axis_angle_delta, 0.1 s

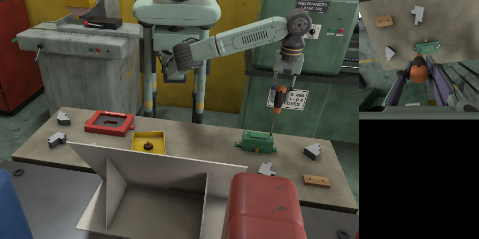R 624 360 1131, 0 0 -100, -32 -95 0, 31. Base. Camera 1521 4 1594, -84 2 -54, 0 100 3

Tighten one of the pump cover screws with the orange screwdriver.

position: 0.1 -0.1 -0.1; rotation: 0.00 0.00 1.00 30.0; gripper: 2.2
base: 0.0 0.0 0.0
